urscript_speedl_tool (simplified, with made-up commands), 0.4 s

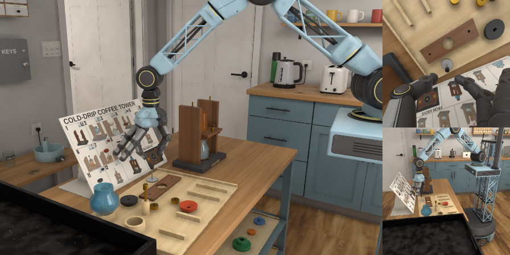R -139 438 1191, 0 100 0, -85 1 -52, 38, tips 0 -32 176, 30 123 158, 0 30 178, -30 125 157. Camera 1358, 0 28 96, 100 -1 0

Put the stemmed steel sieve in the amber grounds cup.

speedl(in_tool([0.008, 0.020, 0.031, 0.00, 0.02, -0.08]), a=5)
rq_move(190)
set_thumb([0.000, 0.000, 0.000])
set_index([0.000, 0.000, 0.000])
set_middle([0.000, 0.000, 0.000])
set_ring([0.000, 0.000, 0.000])
